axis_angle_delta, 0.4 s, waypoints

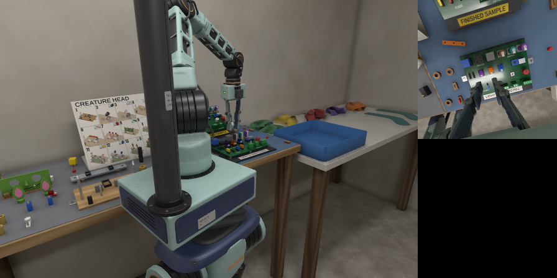R 269 -459 129, 0 0 -100, -18 -98 0, 29. Base. Camera -460 376 448, 69 -65 -33, -69 -72 -3

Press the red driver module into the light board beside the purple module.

position: 0.6 15.6 1.4; rotation: 0.30 0.19 -0.94 1.4
base: 0.0 0.0 0.0
